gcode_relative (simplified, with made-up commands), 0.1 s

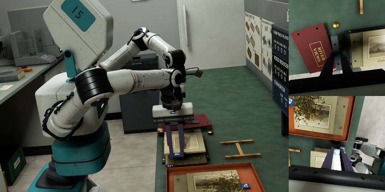R 414 -208 57, 0 -1 -100, -100 -1 0, 23. L 437 63 63, 0 0 -100, 2 -100 0, 23. Camera 443 -1336 608, -10 95 -29, 99 7 -11

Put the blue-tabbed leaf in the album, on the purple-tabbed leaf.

T1 G91 G1 X0.0 Y0.0 Z-9.1 A0.0 B0.0 C0.0 S0.2
T2 G91 G1 X0.0 Y0.0 Z0.0 A0.0 B0.0 C0.0 S0.1
